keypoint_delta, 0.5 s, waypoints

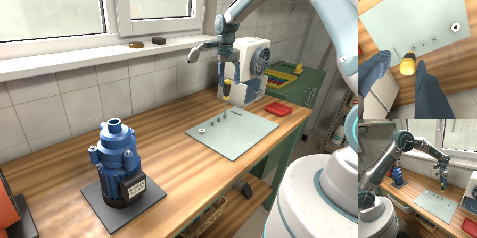R 211 341 925, 8 100 3, -100 8 -5, 54. Base. Camera 539, 2 50 86, 100 -3 0

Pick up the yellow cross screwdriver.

R506524501499500501499500500 B500500500
